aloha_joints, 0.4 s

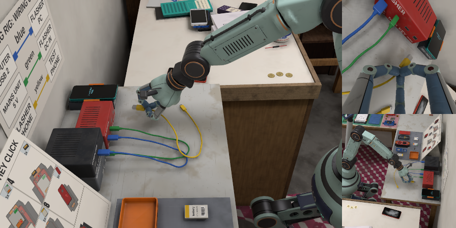R joints 17 3 111 0 15 70, 551 -176 844, 57 -23 -79, -1 -96 28, 0, tips 0 -6 133, 8 5 129, -6 7 133. Torso joints 35. Camera 497 613 1535, -1 -74 -67, -100 7 -5
[0.305, 0.057, 1.933, -0.006, 0.262, 1.227, 0.00, 0.000, -0.006, 0.133, 0.008, 0.005, 0.129, -0.006, 0.007, 0.133, 0.035]

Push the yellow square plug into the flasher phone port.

[0.348, 0.149, 1.845, 0.476, 0.258, 0.619, 0.00, 0.000, -0.001, 0.130, 0.007, 0.004, 0.129, 0.001, 0.000, 0.128, 0.035]
